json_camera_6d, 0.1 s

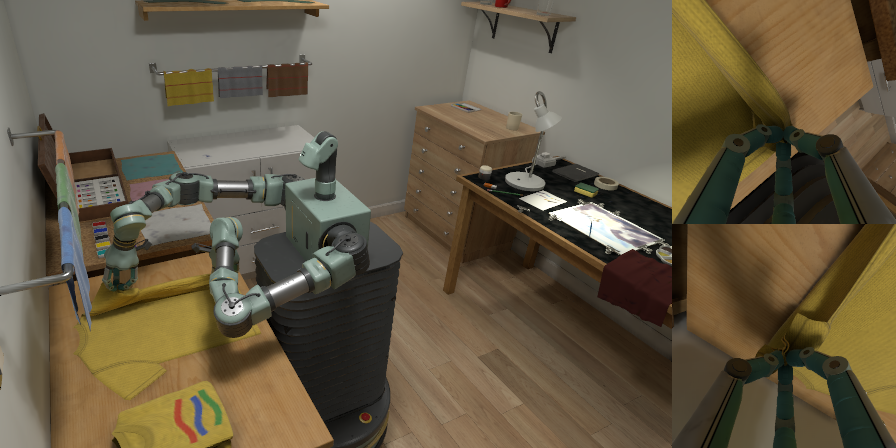R -651 182 1455, -34 82 46, 47 57 -67, 3, tips 0 -7 146, 10 6 144, -8 7 147. L -371 163 1612, -22 60 77, -39 -78 50, 2, tips 0 7 147, 8 -5 146, -9 -6 147. Base. Camera 1822, 4 -86 -50
{"right": {"position": [-0.651, 0.182, 1.455], "rotation": [0.816, 0.015, 0.578, 0.467, 0.572, -0.675], "gripper": 0.003, "thumb": [0.000, -0.007, 0.146], "index": [0.010, 0.006, 0.144], "middle": [-0.008, 0.007, 0.147]}, "left": {"position": [-0.371, 0.163, 1.612], "rotation": [-0.896, 0.193, -0.400, -0.389, -0.777, 0.496], "gripper": 0.002, "thumb": [0.000, 0.007, 0.147], "index": [0.008, -0.005, 0.146], "middle": [-0.009, -0.006, 0.147]}, "base": [0.000, 0.000, 0.000]}

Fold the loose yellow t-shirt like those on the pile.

{"right": {"position": [-0.639, 0.202, 1.436], "rotation": [0.816, 0.071, 0.574, 0.429, 0.593, -0.682], "gripper": 0.026, "thumb": [0.000, 0.018, 0.129], "index": [-0.017, -0.010, 0.124], "middle": [0.023, -0.013, 0.120]}, "left": {"position": [-0.367, 0.168, 1.606], "rotation": [-0.896, 0.193, -0.400, -0.375, -0.812, 0.447], "gripper": 0.031, "thumb": [0.000, -0.020, 0.129], "index": [-0.022, 0.013, 0.121], "middle": [0.023, 0.013, 0.120]}, "base": [0.000, 0.000, 0.000]}
